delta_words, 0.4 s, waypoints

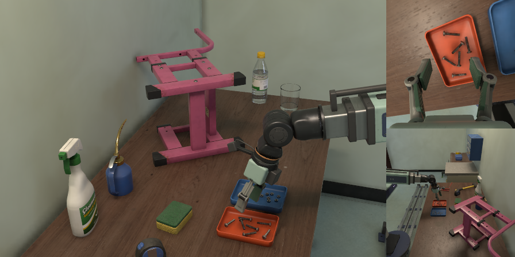R 119 735 940, -28 96 2, 59 15 79, 62. Camera 829, -1 48 88, 100 3 0

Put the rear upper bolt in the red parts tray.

R right 18 up 67 near 2 close 1
